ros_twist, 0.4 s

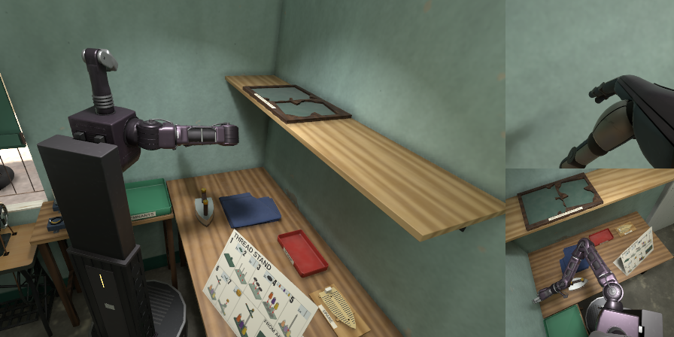R 501 -75 370, 63 19 -75, 49 66 57, 81, tips 13 -11 103, 20 89 104, 5 90 105, -9 33 56, -18 33 50. Base. Camera -794 -709 1048, 84 15 -51, 22 -97 8

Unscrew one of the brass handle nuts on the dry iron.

twist: {linear: {x: -0.141, y: -0.260, z: -0.283}, angular: {x: 0.34, y: 1.21, z: -1.58}}
gripper: {position: 0.081}
thumb: {thumb_x: 0.000, thumb_y: 0.000, thumb_z: 0.000}
index: {index_x: 0.000, index_y: 0.000, index_z: 0.000}
middle: {middle_x: 0.000, middle_y: 0.000, middle_z: 0.000}
ring: {ring_x: 0.000, ring_y: 0.000, ring_z: 0.000}
little: {little_x: 0.000, little_y: 0.000, little_z: 0.000}
cmd_vel: {linear: {x: 0.000, y: 0.000}, angular: {z: 0.000}}
